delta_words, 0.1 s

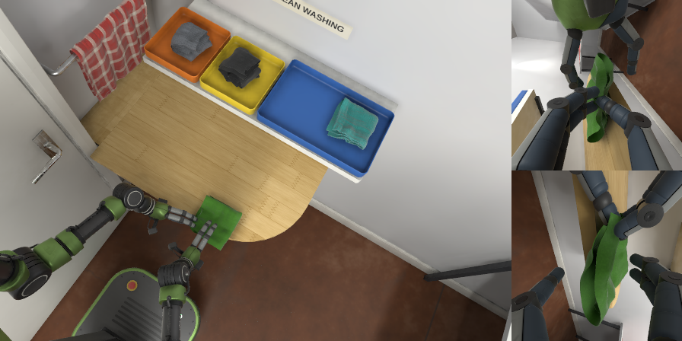R -24 1282 252, 47 37 80, 18 -93 32, 95, tips 0 -57 146, 12 55 147, -12 56 147. L -82 1252 287, 94 22 -25, -21 98 5, 0, tips 0 7 146, 12 -5 148, -12 -4 147. Base. Camera 1284, 11 93 36, 99 -11 0

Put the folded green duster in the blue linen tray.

R right 0 open 1t500500500i500500500m500500500 L left 2 down 11 away 2 cw 1 tipleft 1t500481491i500516492m500514493 B500500500
